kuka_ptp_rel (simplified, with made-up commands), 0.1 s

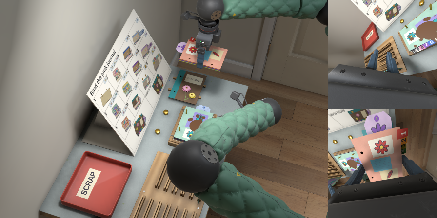R joints 100 52 -81 103 -80 105 -137, 754 -287 185, 0 0 -100, 17 -99 0, 101. L joints 128 14 -114 130 74 -100 69, 609 -5 143, 72 41 -55, -28 -55 -78, 23. Torso joints 449. Base. Camera 276 971 1524, 28 -56 -78, -88 -48 3

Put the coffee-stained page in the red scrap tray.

R: PTP_REL {A1 0.10, A2 -0.07, A3 0.04, A4 -0.08, A5 0.07, A6 0.12, A7 0.01}
R: GRIP(90.9)
L: PTP_REL {A1 0.63, A2 -2.95, A3 -1.50, A4 0.20, A5 -2.40, A6 -0.77, A7 0.58}
L: GRIP(19.2)
SET_torso({t1 -1.7})
